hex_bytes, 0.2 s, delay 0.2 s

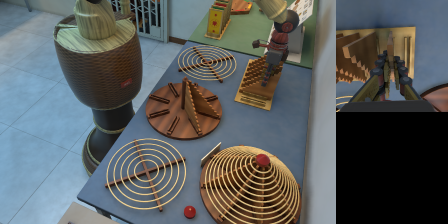R 420 723 853, 0 100 1, -41 1 -91, 5. Base. Camera 825, 0 73 68, 100 0 0

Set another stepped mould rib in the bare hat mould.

80180277C800800800FFF800800800
